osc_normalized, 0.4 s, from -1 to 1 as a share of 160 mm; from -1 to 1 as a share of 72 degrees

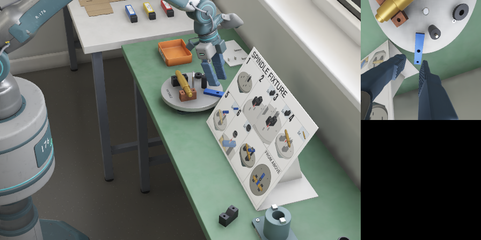R 692 288 118, 29 -4 -96, 41 91 9, 34. Base. Camera 756 -1378 1235, -9 78 -62, 99 12 0

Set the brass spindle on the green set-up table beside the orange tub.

[-0.544, 0.032, 0.125, 0.205, 0.020, -0.384, 0.13, 0.000, 0.000, 0.000]
